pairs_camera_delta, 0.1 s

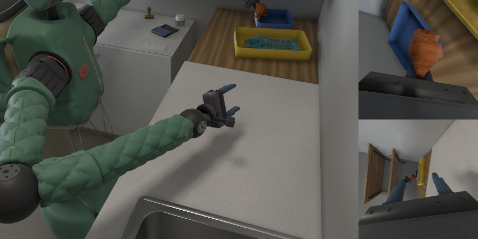R 180 -72 1088, 69 -40 60, 22 91 35, 70. L 430 -598 1774, 54 41 74, -72 68 14, 11. Base. Camera 840, 2 -75 -66

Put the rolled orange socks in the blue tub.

R: position x=+0 y=+0 z=+0 rotation rx=+0.1 ry=+0.0 rz=+0.0 | L: position x=+0 y=+0 z=+0 rotation rx=-0.1 ry=+0.2 rz=-0.2 grip=-4 | base forward=+26 left=+36 turn_left=+0.0
